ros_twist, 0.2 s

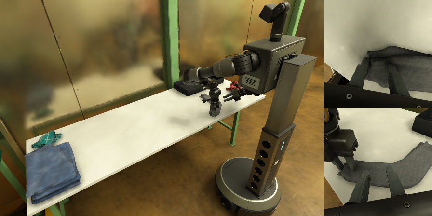R 363 -13 106, 64 60 -48, 74 -64 19, 32. L 355 125 15, 4 -6 -100, 57 -82 7, 36. Base. Camera -567 1183 964, 72 -43 -54, -55 -83 -7

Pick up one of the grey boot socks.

right_twist: {linear: {x: -0.049, y: 0.020, z: -0.004}, angular: {x: -0.02, y: -0.17, z: 0.18}}
right_gripper: {position: 0.032}
left_twist: {linear: {x: 0.008, y: -0.008, z: 0.002}, angular: {x: 0.01, y: 0.00, z: 0.00}}
left_gripper: {position: 0.029}
cmd_vel: {linear: {x: 0.000, y: 0.000}, angular: {z: 0.00}}
